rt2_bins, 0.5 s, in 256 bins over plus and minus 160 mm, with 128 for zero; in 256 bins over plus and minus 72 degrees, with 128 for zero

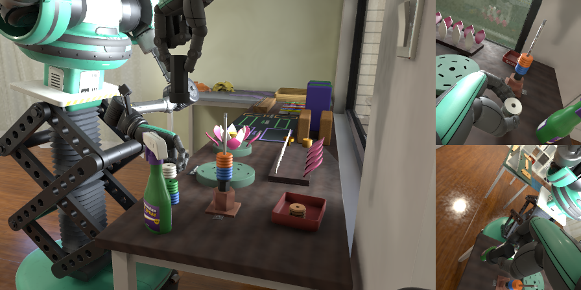R 522 -323 339, -1 -1 -100, -100 5 1, 10, tips 16 30 124, 16 64 126, 6 45 63, -10 43 56, -22 42 51. L 387 -139 87, 51 -61 -61, -76 -65 0, 30, tips 15 -23 124, 24 -68 126, 6 -68 125, -9 -40 62, -21 -40 56. Base. Camera 800 -821 370, -38 88 -28, 92 40 2

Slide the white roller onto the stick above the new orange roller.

0 128 128 128 128 128 128 255 128 128 128 128 128 128 128 128 128 128 128 128 128 128 128 162 150 184 128 128 106 215 128 128 128 128 128 128 128 128 128 127 127 125 127 127 125 128 128 128
